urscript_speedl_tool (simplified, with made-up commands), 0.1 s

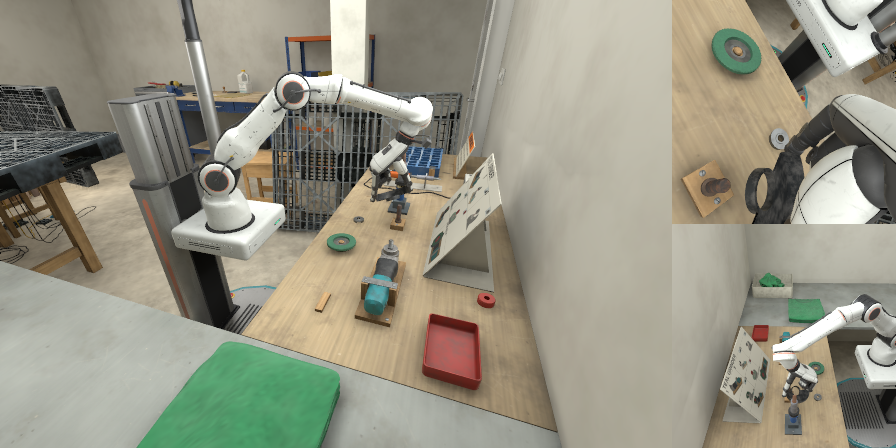R 192 472 1046, 20 97 13, -97 22 -9, 86, tips 22 -8 177, 22 134 180, 9 64 89, -14 61 80, -31 59 72. Base. Camera 590, -1 50 87, 100 2 0

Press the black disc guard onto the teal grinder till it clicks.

speedl(in_tool([0.048, 0.007, -0.061, 0.02, 0.00, -0.72]), a=5)
rq_move(123)
set_thumb([0.000, 0.000, 0.000])
set_index([0.000, 0.000, 0.000])
set_middle([0.000, 0.000, 0.000])
set_ring([0.000, 0.000, 0.000])
set_little([0.000, 0.000, 0.000])
set_base([0.000, 0.000, 0.00])
